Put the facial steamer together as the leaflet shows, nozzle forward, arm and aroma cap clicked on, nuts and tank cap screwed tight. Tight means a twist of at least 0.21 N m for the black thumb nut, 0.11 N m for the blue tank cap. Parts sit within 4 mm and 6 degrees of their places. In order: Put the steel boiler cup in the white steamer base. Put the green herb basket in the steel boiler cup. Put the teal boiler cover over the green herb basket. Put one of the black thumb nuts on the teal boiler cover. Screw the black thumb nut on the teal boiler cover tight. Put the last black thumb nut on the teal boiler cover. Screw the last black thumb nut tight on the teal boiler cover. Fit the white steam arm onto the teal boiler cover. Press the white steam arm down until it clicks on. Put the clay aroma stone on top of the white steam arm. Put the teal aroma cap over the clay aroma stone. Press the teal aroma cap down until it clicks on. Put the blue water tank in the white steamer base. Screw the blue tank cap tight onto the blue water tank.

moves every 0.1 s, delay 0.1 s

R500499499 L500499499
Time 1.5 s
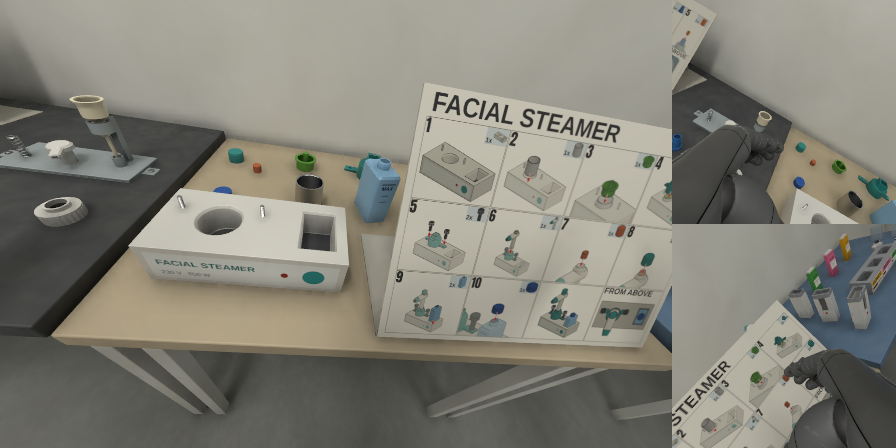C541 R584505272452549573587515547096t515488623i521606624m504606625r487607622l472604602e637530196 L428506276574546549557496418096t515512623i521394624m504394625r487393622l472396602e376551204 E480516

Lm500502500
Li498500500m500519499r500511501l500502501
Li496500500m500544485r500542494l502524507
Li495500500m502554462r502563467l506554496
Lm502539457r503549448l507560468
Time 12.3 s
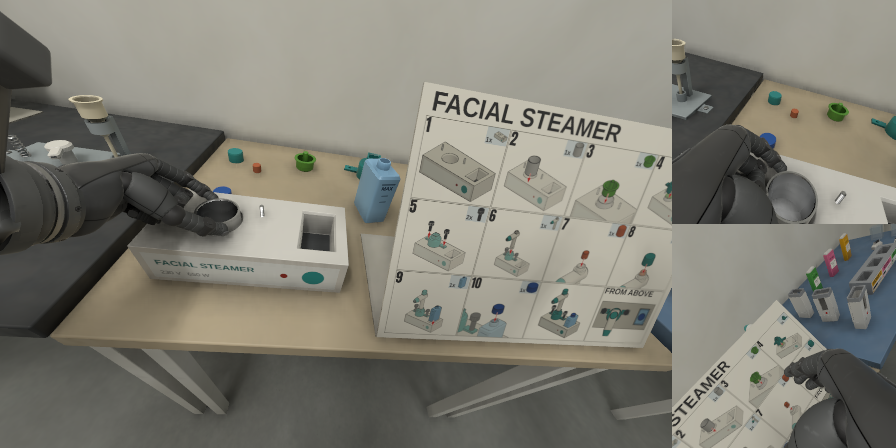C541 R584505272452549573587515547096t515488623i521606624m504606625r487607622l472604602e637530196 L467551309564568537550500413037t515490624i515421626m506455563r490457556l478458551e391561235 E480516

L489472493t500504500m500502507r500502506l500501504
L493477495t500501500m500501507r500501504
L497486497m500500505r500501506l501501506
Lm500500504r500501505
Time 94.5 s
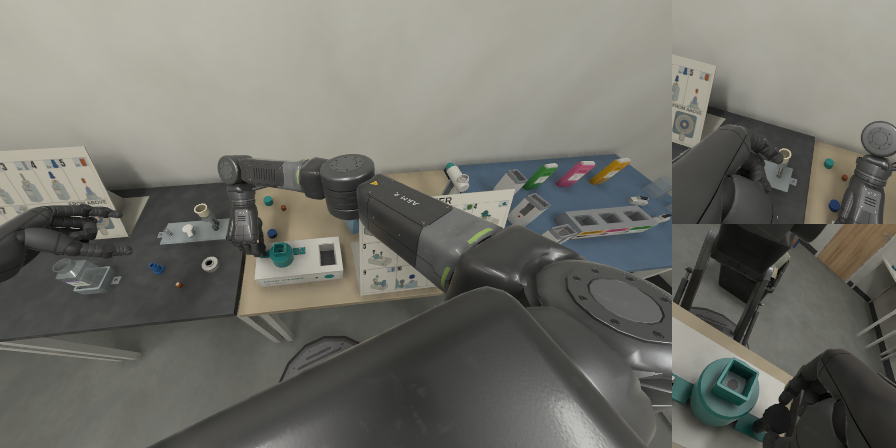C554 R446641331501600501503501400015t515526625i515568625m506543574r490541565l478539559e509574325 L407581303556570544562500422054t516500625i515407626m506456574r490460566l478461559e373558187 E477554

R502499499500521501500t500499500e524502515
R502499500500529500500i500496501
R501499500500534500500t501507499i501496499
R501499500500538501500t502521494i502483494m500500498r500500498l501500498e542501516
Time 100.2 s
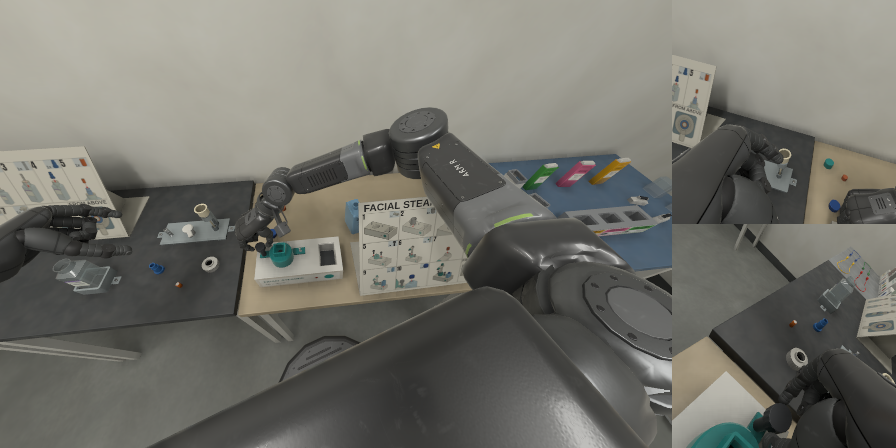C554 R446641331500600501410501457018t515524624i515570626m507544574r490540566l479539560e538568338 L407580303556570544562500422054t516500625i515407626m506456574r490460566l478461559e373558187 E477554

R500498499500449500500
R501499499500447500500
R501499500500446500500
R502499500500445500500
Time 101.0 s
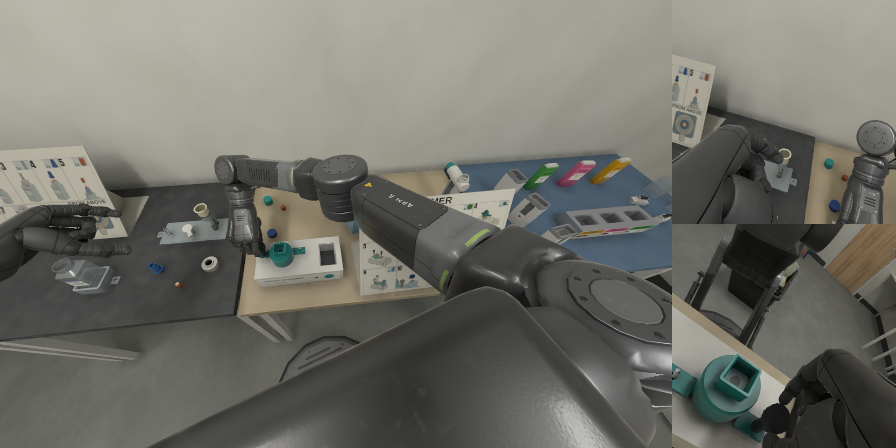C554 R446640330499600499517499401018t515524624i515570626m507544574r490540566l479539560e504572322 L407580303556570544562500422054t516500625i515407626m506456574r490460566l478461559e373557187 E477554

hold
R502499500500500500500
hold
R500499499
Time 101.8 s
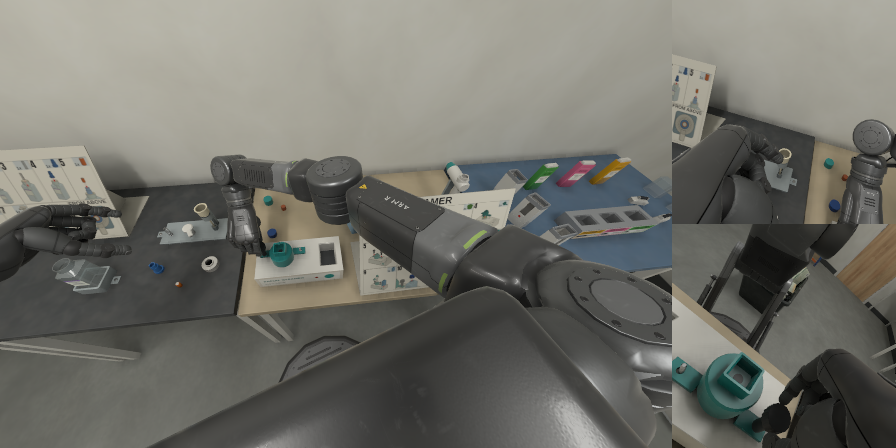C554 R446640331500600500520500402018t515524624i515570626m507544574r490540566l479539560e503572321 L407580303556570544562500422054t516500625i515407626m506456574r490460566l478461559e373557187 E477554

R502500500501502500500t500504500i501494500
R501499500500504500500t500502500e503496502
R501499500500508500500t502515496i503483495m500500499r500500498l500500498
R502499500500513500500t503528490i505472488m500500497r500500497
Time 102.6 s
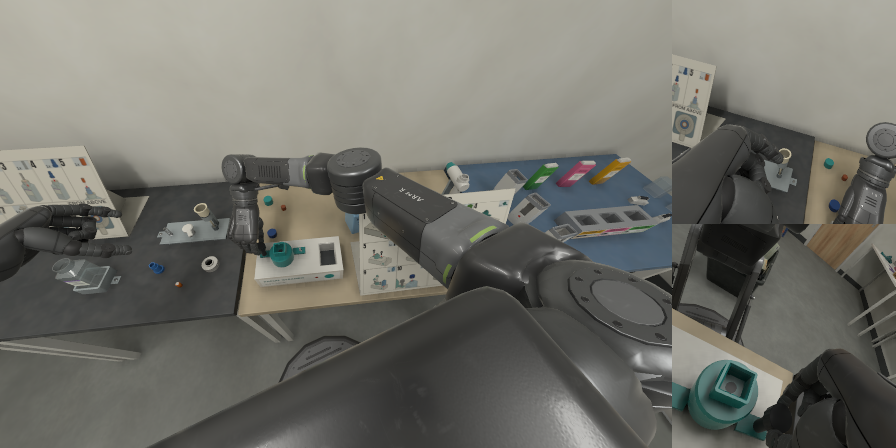C554 R446641331500600501490501400011t513528624i515564625m507544571r490540562l479540557e513572328 L407580303556570544562500422054t516500625i515407626m506456574r490460566l478461559e373558187 E477554

R501499500500538500500m500500497r500500497l500501498
R501499500500538501500
R501499500500534501500t510534486m500500497r500501497l500500498e534495511
R501498500500525501500
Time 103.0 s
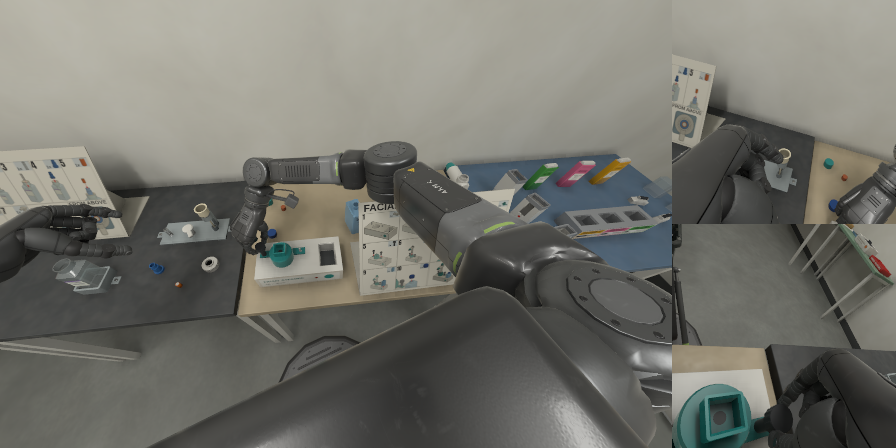C554 R446641331500600500436501423010t510528624i515563625m507544567r490540559l479541554e533573336 L407580303556570544562500422054t516500625i515407626m506456574r490460566l478461559e373558187 E477554

R501499501500517501500m500500497l500501498
R501499501500514501500
R501498501500513500500t513534485i506468485m499501498r500501499l500501498
R501499501500513500500
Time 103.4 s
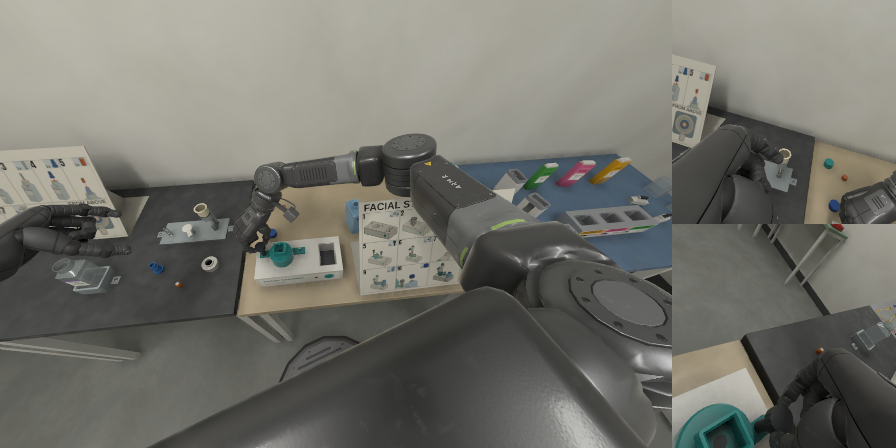C554 R446641330500600500421500439010t509528624i515563625m507544564r490541557l478542552e537571337 L407580303556570544562500422054t516500625i515407626m506456574r490460566l478461559e373557187 E477554

R501499501501513500500
R501499501501512500500t515534486r499502499
R501499500500497500500
hold
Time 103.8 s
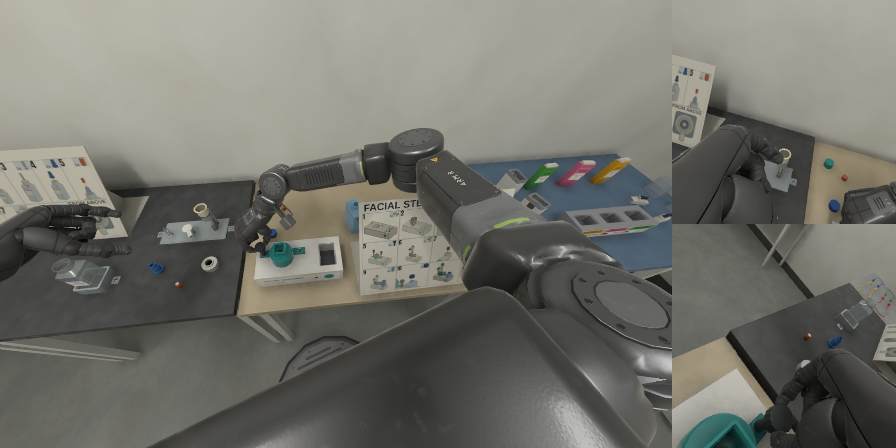C554 R446641331500600500411500454010t509529623i517563625m506545563r490542556l478542551e540569338 L407580303556570544562500422054t516500625i515407626m506456574r490460566l478461559e373557187 E477554

Rt516534485
hold
hold
R502499499500511500500t516536483i505466483
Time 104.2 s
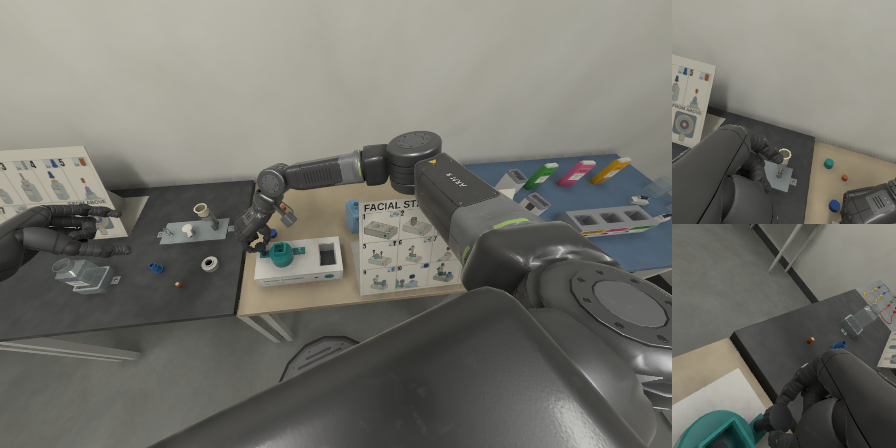C554 R446641331500600500415500448010t511529624i517563625m506545563r490543555l478542550e539570338 L407580303556570544562500422054t516500625i515407626m506456574r490460566l478461559e373557187 E477554

R502499500500522500500t516537482i505465482
R503499500500527500500t517538482i506465482e507477506
R502499500500526500500
R502499500500518500500
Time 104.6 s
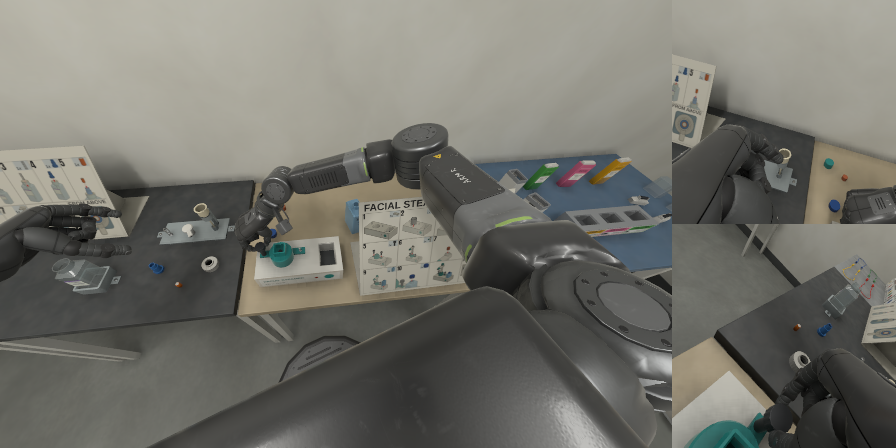C554 R446641331500600500405500468010t511529624i517564625m506545563r490543555l478542550e541566339 L407580303556570544562500422054t516500625i515407626m506456574r490460566l478461559e373557187 E477554

hold
Rt519538481i507466483
R501499500500499500500
hold
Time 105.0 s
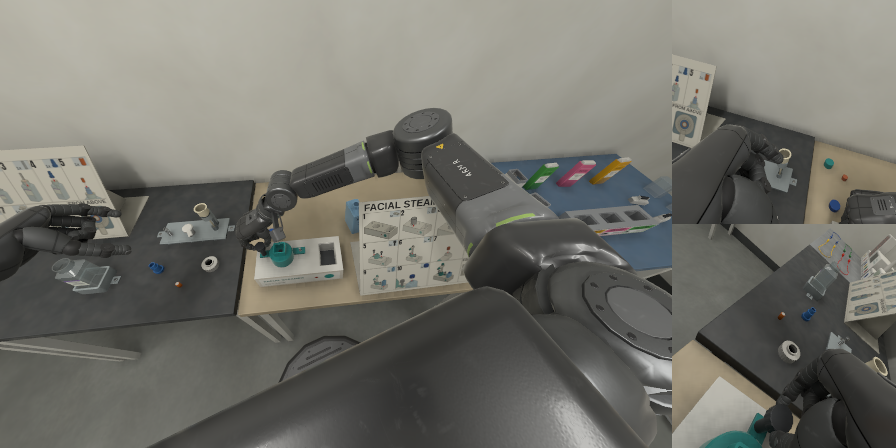C554 R446640330500600500402500482010t510529624i516563625m506545563r490543555l478542550e541562340 L407580303556570544562500422054t516500625i515407626m506456574r490460566l478461559e373557187 E477554

hold
hold
hold
R502498500501496500500t512521494i503482494
R502498501501491500500t500501500i500499500
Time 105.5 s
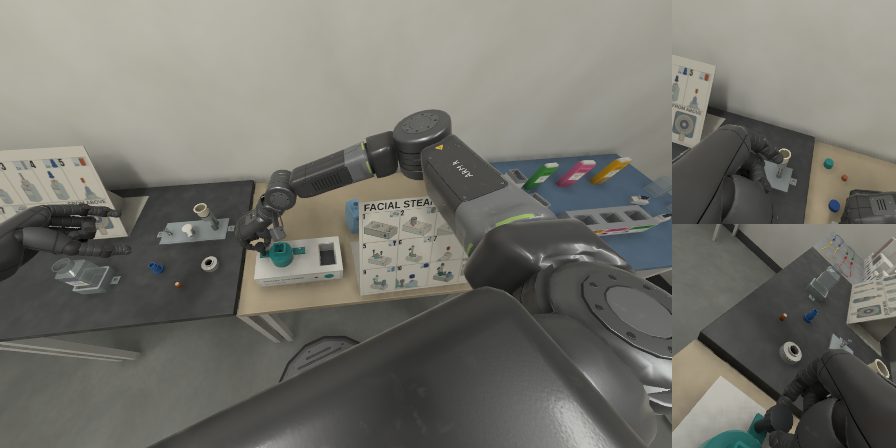C554 R446641330500600499402500480010t510529624i515563625m506545562r490543555l478542550e541562340 L407580303556570544562500422054t516500625i515407626m506456574r490460566l478461559e373557187 E477554

R502498501500491500500t500499500i500501500
R502499501500493501500t499499500i499501500
Rt500498499i500501499
Rt500498499i500501499
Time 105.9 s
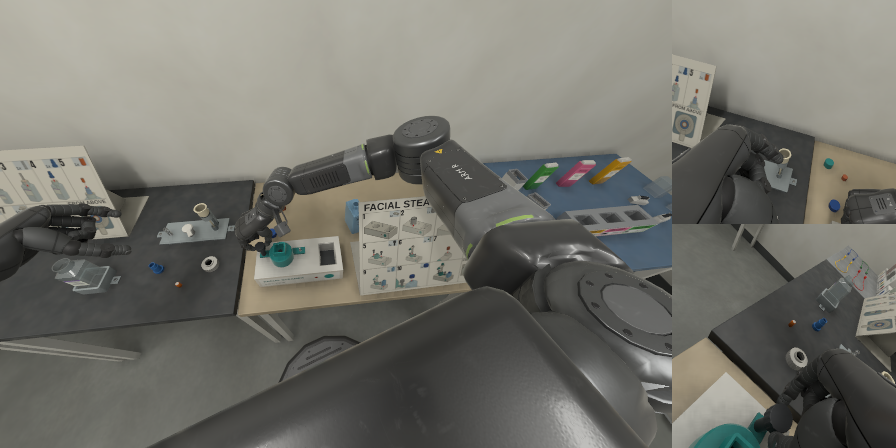C554 R446640331500600500405500469014t510527624i515567626m506545562r490543555l478542550e541565340 L407580303556570544562500422054t516500625i515407626m506456574r490460566l478461559e373557187 E477554

Rt502495500i500504499m500499504r500498504l500498503
Rt503497501i500504500m500498507l500499503
Rt504499501m500498507r500498507l501498506
Rt503498501m500500506r500500504l501499503
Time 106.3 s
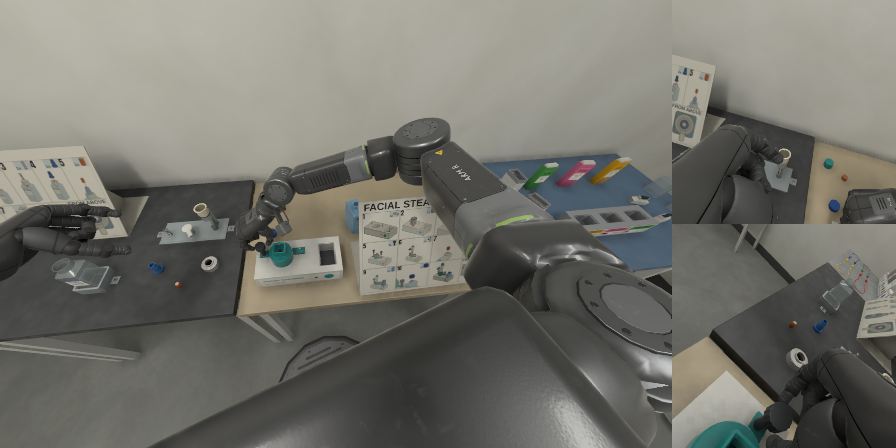C554 R446640331500600500405500468019t512523624i515571625m506544566r490541559l478541553e541565339 L407580303556570544562500422054t516500625i515407626m506456574r490460566l478461559e373557187 E477554

R501497499t502493500i500506500m500501505r500500504
R501494499t501492500i500507500m500500502l500500502
R504484501500502500500m500500502r500500502
R507472502500505500500t500497500i500503500r500500502
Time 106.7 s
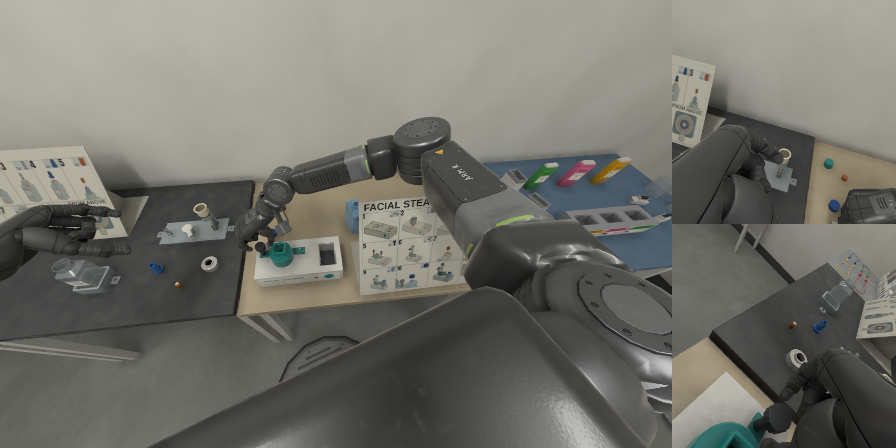C554 R446640331500600500405500468028t515517624i515577625m506543573r490541564l478539556e542565340 L407580303556570544562500422054t516500625i515407626m506456574r490460566l478461559e373557187 E477554

R518466507500513500500l500500502e520465506
R531469511500522500500r500499501e532461504
R541473515500528500500l501500501
R543476515500530500500
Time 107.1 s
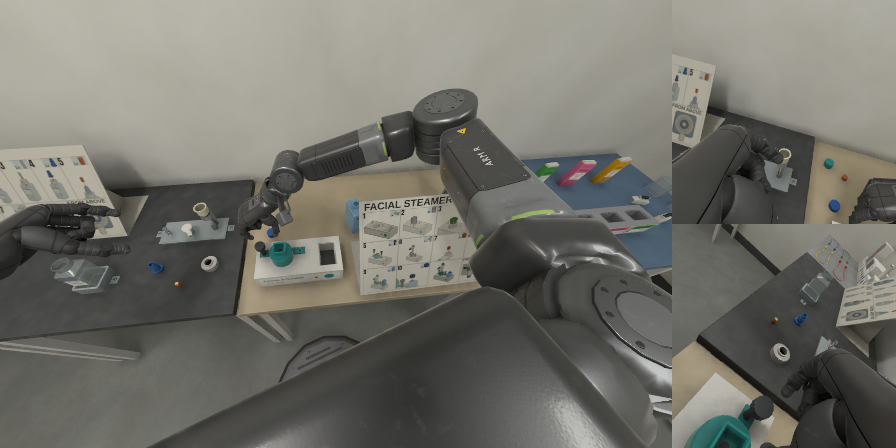C554 R453628334500600501401500485032t515515624i515579625m506543574r490541566l478539559e550553341 L407580303556570544562499422054t516500625i515407626m506456574r490460566l478461559e373557187 E477554

R544480515499531500500
R542479516500531500500
R542478517500531500500
R542479516500531500500e536493489
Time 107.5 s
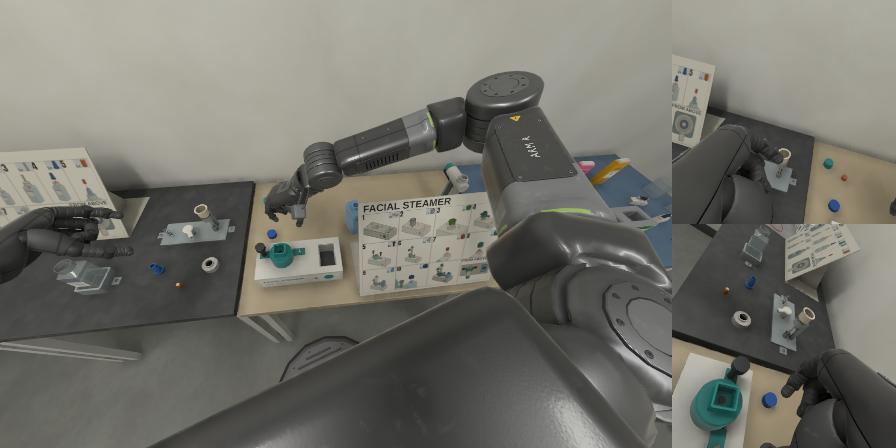C554 R470620341500600501404499528032t515514624i515579625m506543574r490540566l479539559e568547340 L407581303556570544562500422054t516500625i515407626m506456574r490460566l478461559e373557187 E477554

R543478517500532500500
R542479516499531500500
R542478516499531499500
R543479517499531499500
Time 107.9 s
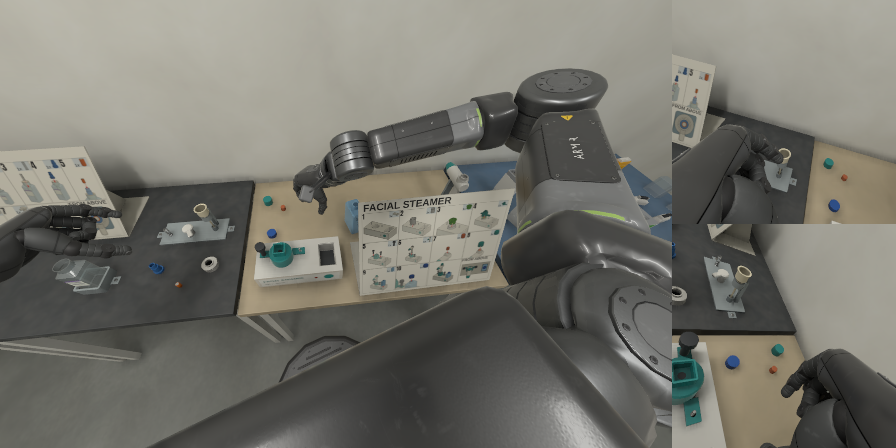C554 R487611348499600501425499566032t515514624i515579625m506543574r490540566l479539559e583545335 L406580303556570544562500422054t516500625i515407626m506456574r490460566l478461559e373557187 E477554

R543480517500531499500
R543483517500531499500e520492488
R543488517500531499500e517493489
R543493517500531499500
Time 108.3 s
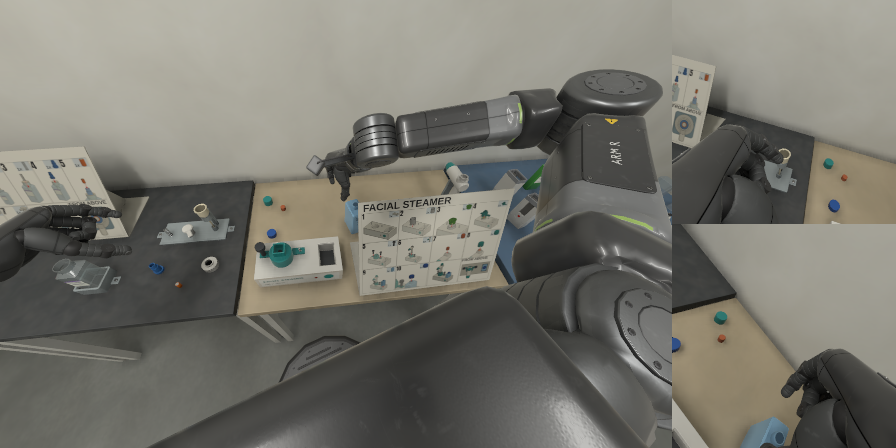C554 R504603355500600501460499592032t515514624i515579625m506543574r490540566l479539559e593542330 L406580303556570544562500422054t516500625i515407626m506456574r490460566l478461559e372557187 E477554

R542499516499531500500
R542505517499531500500
R543512517500531499500
R542518517500531499500e507505496
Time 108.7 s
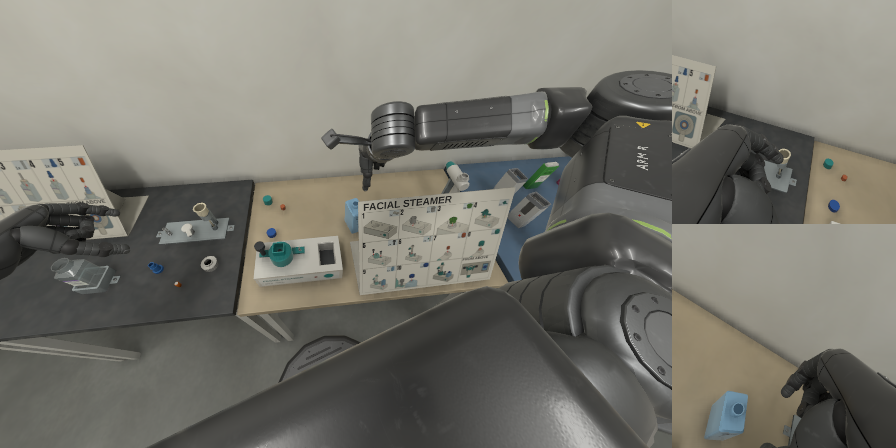C554 R521601362499600500503500600032t515514624i515579625m506543574r490540566l479539559e599542326 L406579303556570544562500422054t516500625i515407626m506456574r490460566l478461559e372557187 E477554

R543524517500531499500
R542528517500530500500
R542530516500531500500
R542530516500531500500
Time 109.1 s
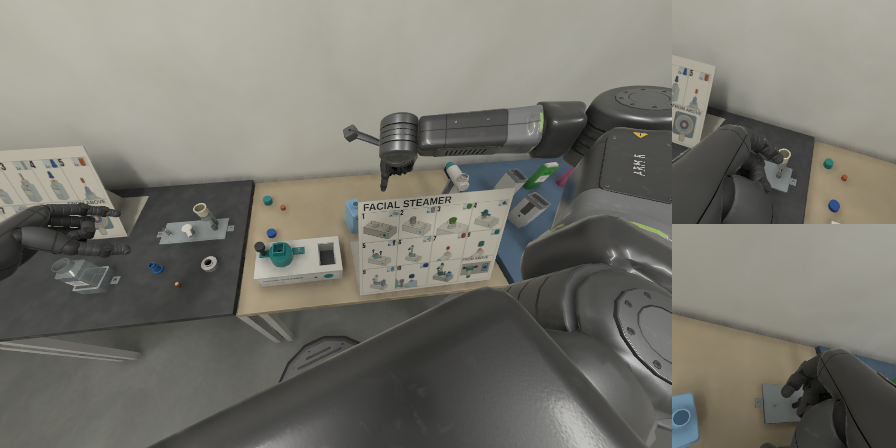C554 R538611369500600500545500589032t515514624i515579625m506543574r490540566l479539559e602546324 L406580303556570544562500422054t516500625i515407626m506456574r490460566l478461559e372557187 E477554

R542530517500531499500e498508502
R542530517500530499500
R542529517500530499500
R542530516500531500500
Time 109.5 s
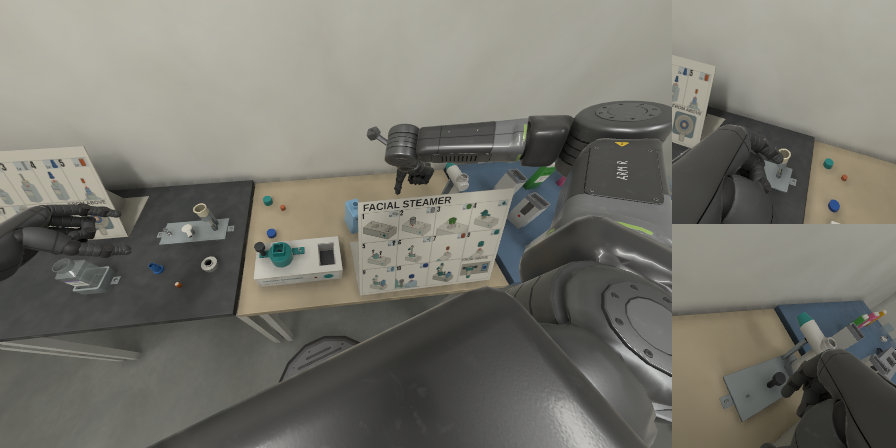C554 R555624376500600500579500562032t515514624i515579625m506543574r490540566l479539559e601550325 L406580303556570544562500422054t516500625i515407626m506456574r490460566l478461559e372557187 E477554

R542530516500531500500
R542529516501531500500
R541529516501530500500e487512508
R540528516500529500500e484512509
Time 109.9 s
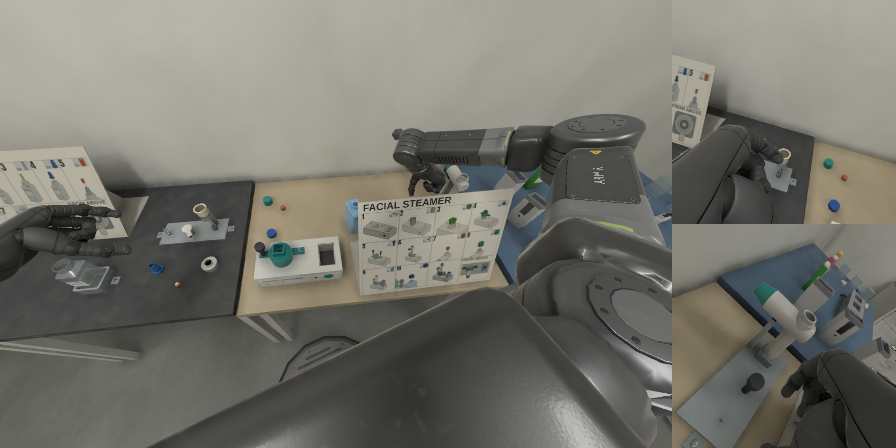C554 R573636383500600500598500522032t515514624i515579625m506543574r490540566l479539559e598556326 L406580303556570544562500422054t516500625i515407626m506456574r490460566l478461559e372557187 E477554

R533523514500524500500
R526518510500519499500
R515509506501511499500
R507503502
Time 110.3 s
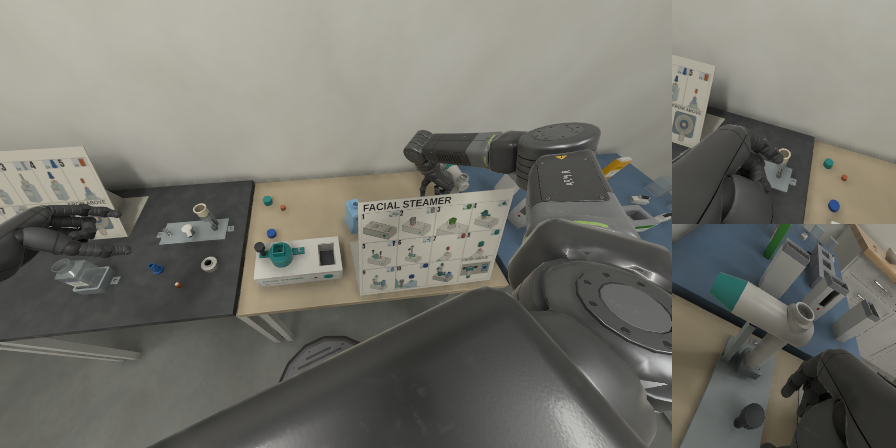C554 R586647389500600500599500487032t515514624i515579625m506543574r490540566l479539559e592561330 L406580303556570544562500422054t516500625i515407626m506456574r490460566l478461559e372557187 E477554

hold
R500498499500500500500
hold
R499501500t500503500i500497500
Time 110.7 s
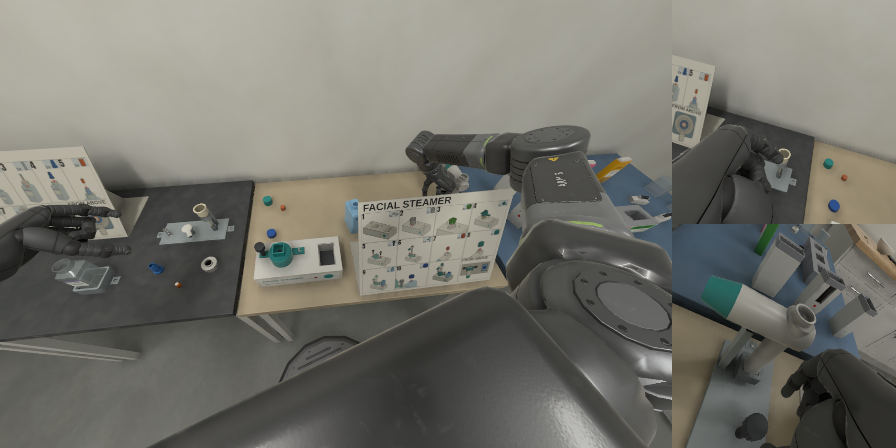C554 R588648389500600500599500483032t515514624i515579625m506543574r490540566l479539559e591562330 L406580303556570544562500422054t516500625i515407626m506456574r490460566l478461559e372557187 E477554

R498511503t500505500i500495500
R497521505500499500500t500505500
R498523504t500504500i500496500
R499519501t500504500i500496500
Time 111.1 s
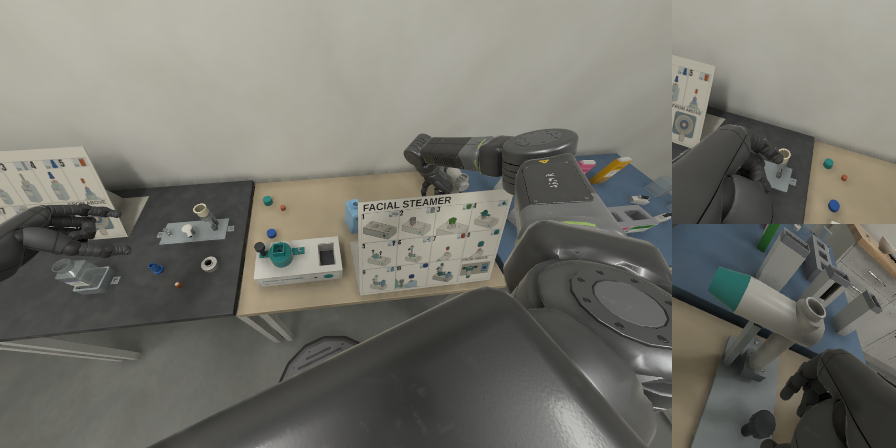C554 R587653391500600500599500484025t515519624i515575625m506543574r490540566l479539559e587567332 L406580303556570544562500422054t516500625i515407626m506456574r490460566l478461559e372557187 E477554

R500511499t500504500i500496500
Rt500504500i500496500
Rt500504500i500496500
Rt500504500i500496500
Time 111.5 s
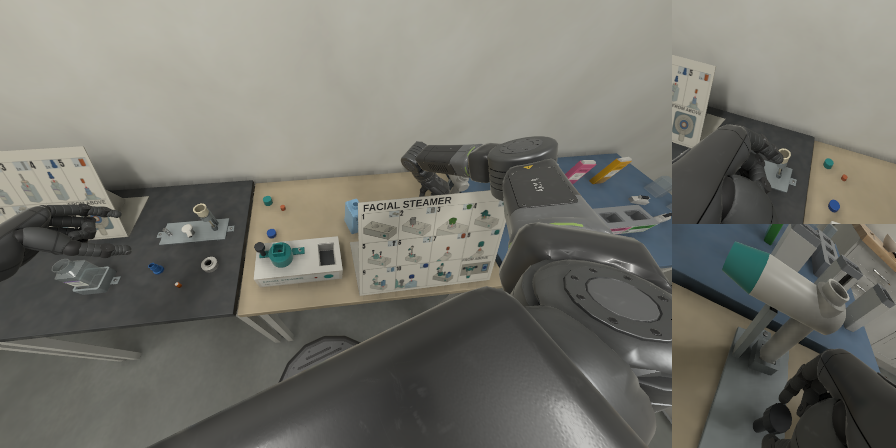C554 R587658391500600500599500484019t515523624i515571625m506543574r490540566l479539559e585569332 L406580303556570544562500422054t516500625i515407626m506456574r490460566l478461559e372557187 E477554

Rt500504500i500496500
R500499500t500504500i500496500
Rt500505500i500496500
Rt500502499i500497499
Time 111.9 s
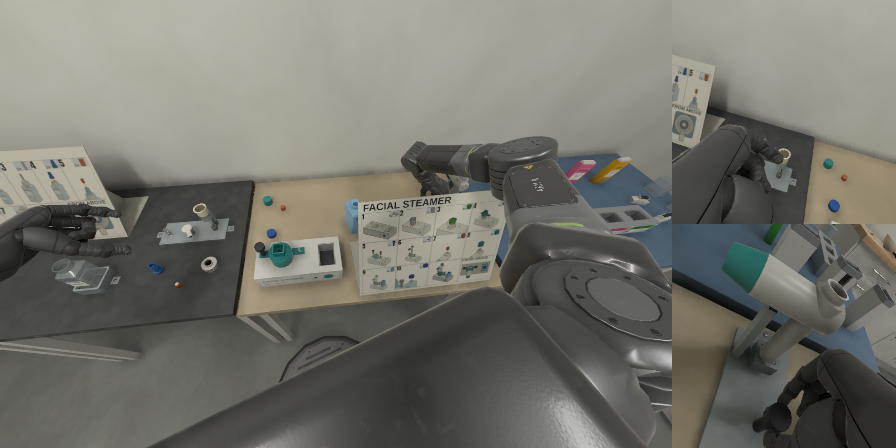C554 R587657391500600500599500484013t515527625i516567626m506543574r490540566l479539559e585569332 L406580303556570544562500422054t516500625i515407626m506456574r490460566l478461559e372557187 E477554

Rt500506498i500493498m500500498r500500498l500500499
Rt501511497i501489497m500500497r500500497l500500497
Rm500500497r500500497
Rt501512497m500500497r500500497l501501498
Rm500500497r500500497l501501498
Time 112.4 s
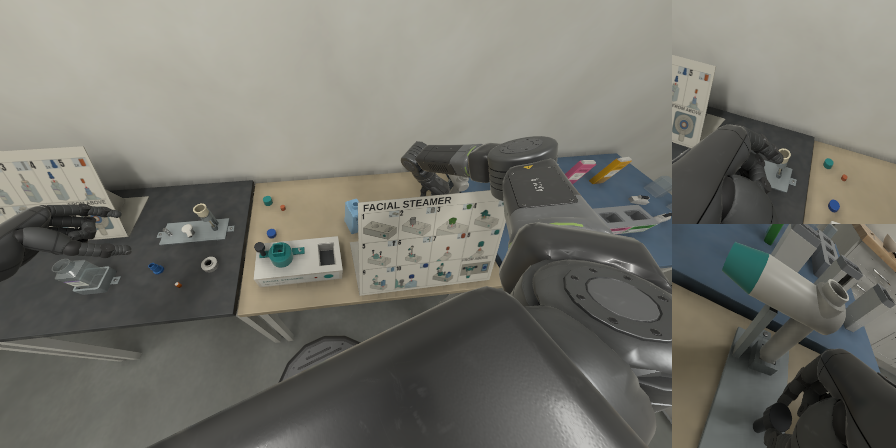C554 R587657391500600500599500484011t515528624i515565625m506543571r490540563l479540557e585569332 L406580303556570544562500422054t516500625i515407626m506456574r490460566l478461559e372557187 E477554

R500488499i502489497m500500497l501501498
R500472500t501511497m500500497r500500497l500500498
R497455499500496500500e520473494
R491447495500489500500i501489497m500500497r500501497l500500498e525468491
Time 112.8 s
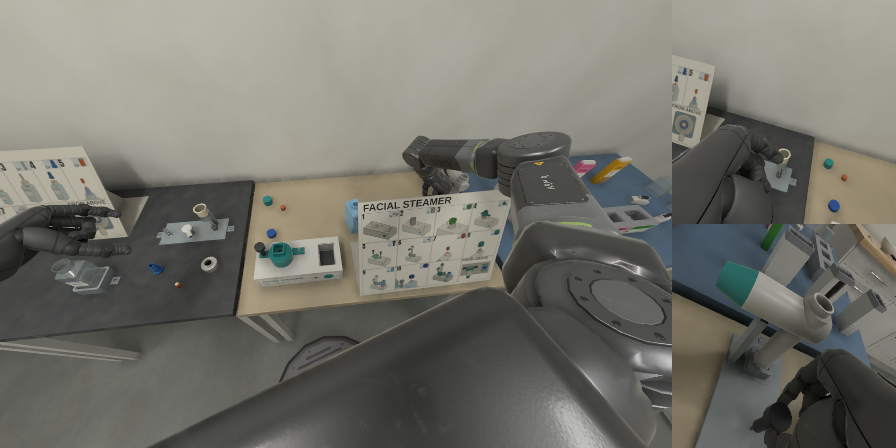C554 R587650391500600500599500484011t515529624i516566625m506544567r490540560l479540554e588566331 L406580303556570544562500422054t516500625i515407626m506456574r490460566l478461559e372557187 E477554

R486444492500483500500e526469489
R483444491500480500500
R482444491499479500500m500501498r500501499l500501498
R482443492499479501500
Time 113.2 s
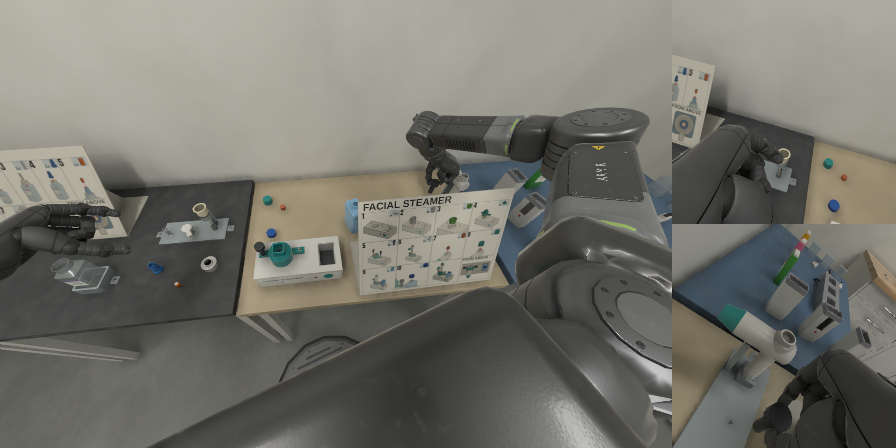C554 R581627388500600501600500508011t515529624i515566625m506544565r490541557l479541552e598553327 L406580303556570544562500422054t516500625i515407626m506456574r490460566l478461559e372557187 E477554

R480445491499478501500
R477447489500476500500r499501499
R471452486500474500500e511486489
R464457483500472500500e507487492
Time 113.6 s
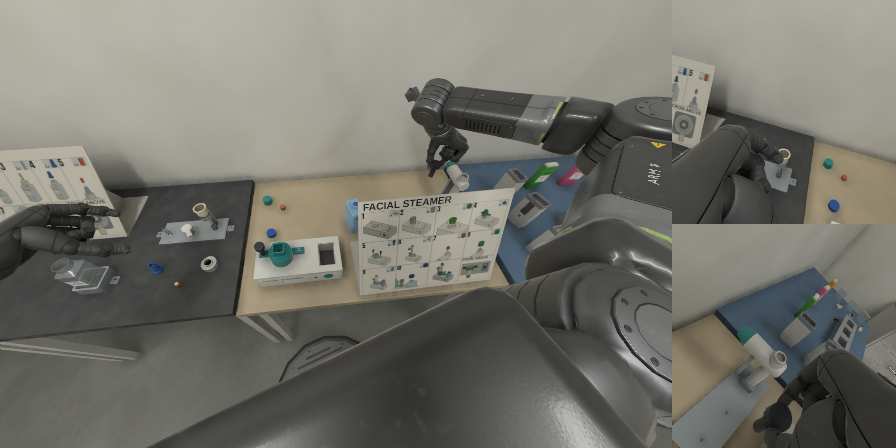C554 R571603383500600500590500545011t515529624i515566625m506545563r490542556l478542551e607546319 L406580303556570544562500422054t516500625i515407626m506456574r490460566l478461559e372557187 E477554

R457468480500472500500e503489496
R451478477500471500500
R449487476499471500500
R447493475499471501500
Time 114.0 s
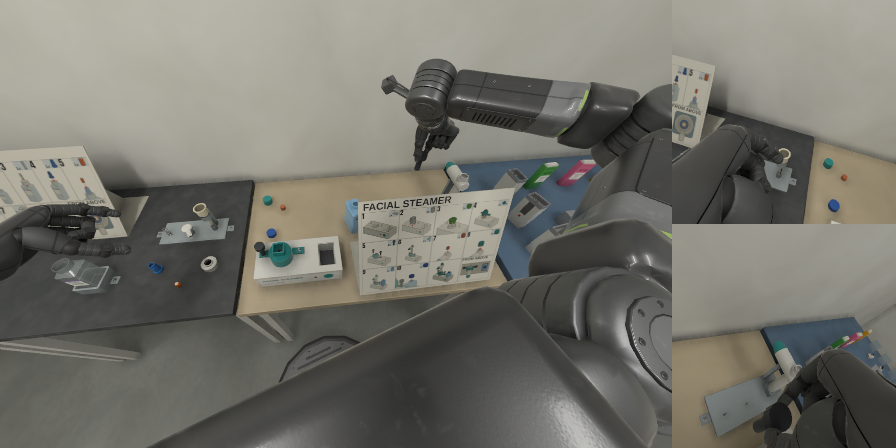C554 R555593375500600501569499573011t515529624i515566625m506545563r489542556l478542551e608543319 L406580303556570544562500422054t516500625i515407626m506456574r490460566l478461559e372557187 E477554

R447498475499472501500
R447500475500473501500e485494512
R446500475500473500500e483491514
R447499475500473500500e480492515
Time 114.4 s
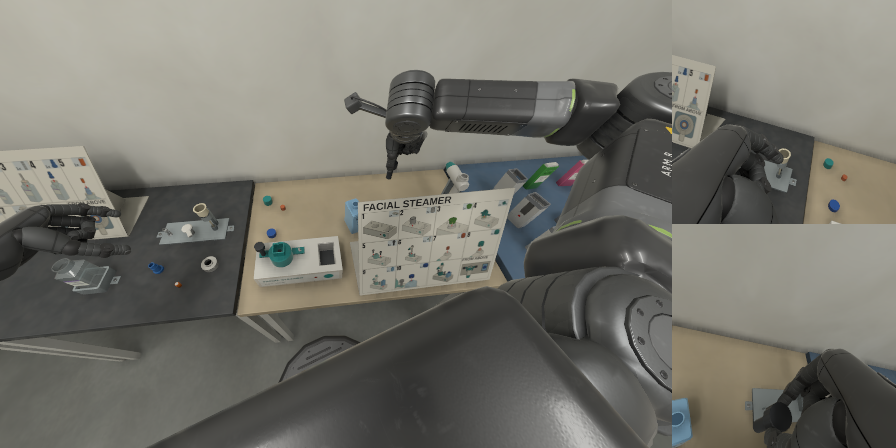C554 R533593364500600500535500594011t515529624i515566625m506545563r489542556l478542551e603541323 L406580303556570544562500422054t516500625i515407626m506456574r490460566l478461559e372557187 E477554

R447499474499473501500e479494515
R447499474499473501500e475495516
R448501475500472501500e473495515
R448504475500471500500
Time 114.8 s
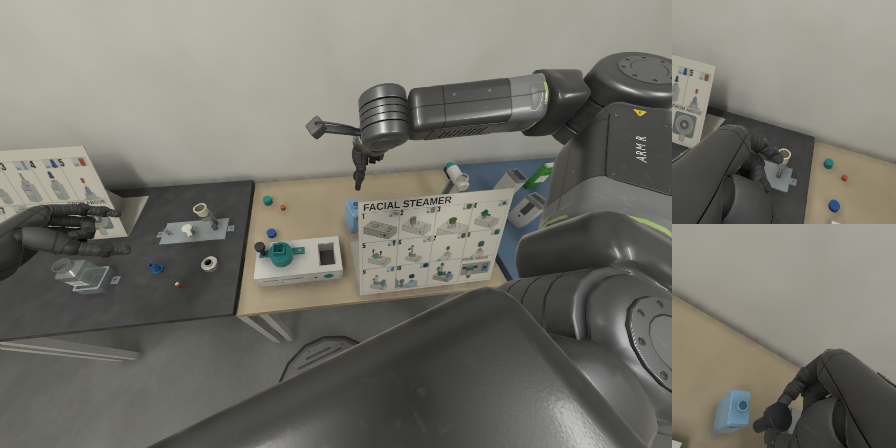C554 R509593352500600500492500600011t515529624i515566625m506545563r489542556l478542551e591537331 L406580303556570544562500422054t516500625i515407626m506456574r490460566l478461559e372557187 E477554

R450509476500470501500
R452517477500469501500
R457527480500468501500
R463536483500469501500e482517510
